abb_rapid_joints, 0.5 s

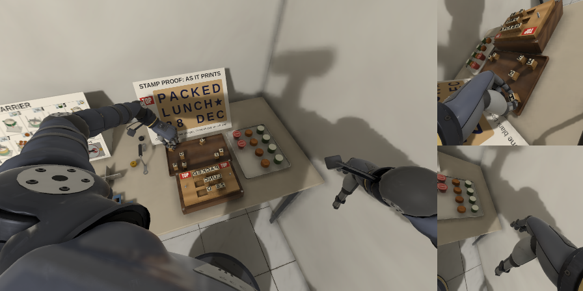R joints 52 45 -59 133 36 -98 69, 458 -146 261, 0 0 -100, 100 0 0, 96, tips 15 -12 123, 21 106 124, 4 106 125, -13 107 122, -28 104 102. L joints 42 62 -68 51 129 -66 -110, 454 491 31, 1 0 -100, -25 97 0, 6, tips 15 -32 125, 15 -62 126, 7 -44 74, -10 -40 66, -22 -39 59. Torso joints 784. Base. Head 29 52. Camera 115 37 708, 53 30 -79, 49 -87 0
T_ROB_R: MoveAbsJ [52.0,44.7,-58.5,132.6,35.5,-97.9,68.6], vmax, fine, tool0;
T_ROB_R: g_MoveTo 96.0;
T_ROB_R: Set_thumb [14.9,-12.0,123.1];
T_ROB_R: Set_index [21.1,105.7,124.2];
T_ROB_R: Set_middle [3.9,106.3,125.3];
T_ROB_R: Set_ring [-12.5,106.7,121.6];
T_ROB_R: Set_little [-28.1,104.4,102.2];
T_ROB_L: MoveAbsJ [41.5,62.5,-68.0,51.4,128.6,-66.4,-109.9], vmax, fine, tool0;
T_ROB_L: g_MoveTo 6.0;
T_ROB_L: Set_thumb [15.2,-31.8,124.9];
T_ROB_L: Set_index [15.4,-62.0,126.0];
T_ROB_L: Set_middle [6.6,-43.6,73.8];
T_ROB_L: Set_ring [-10.0,-40.0,65.9];
T_ROB_L: Set_little [-21.6,-39.3,59.4];
Set_torso [783.6];
Set_base [0.0,0.0,0.0];
Set_head [29.4,52.3];

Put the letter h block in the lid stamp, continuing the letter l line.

T_ROB_R: MoveAbsJ [51.8,44.8,-58.6,132.6,35.4,-97.7,68.7], vmax, fine, tool0;
T_ROB_L: MoveAbsJ [46.6,70.9,-70.2,66.3,127.4,-68.2,-103.3], vmax, fine, tool0;
T_ROB_L: g_MoveTo 0.0;
T_ROB_L: Set_thumb [16.1,-44.0,121.1];
T_ROB_L: Set_index [17.2,-50.8,122.1];
T_ROB_L: Set_middle [6.6,-43.7,69.3];
T_ROB_L: Set_ring [-10.0,-40.5,61.2];
T_ROB_L: Set_little [-20.4,-39.3,56.1];
Set_torso [784.6];
